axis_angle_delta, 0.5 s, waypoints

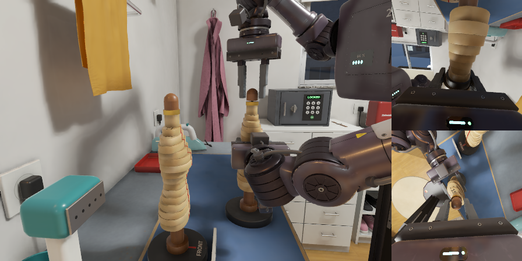R 479 -30 324, 0 0 -100, 72 -70 0, 34. L 470 -39 202, -35 -94 0, 94 -35 0, 55. Base. Camera 731 435 350, -23 -95 -21, -97 24 -2

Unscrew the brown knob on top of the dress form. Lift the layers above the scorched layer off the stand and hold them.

right position: 0.0 0.0 0.0; rotation: 0.00 0.00 -1.00 67.0
left position: 0.0 0.0 -0.1; rotation: 0.80 0.51 -0.32 0.1; gripper: 4.5
base: 0.0 0.0 0.0
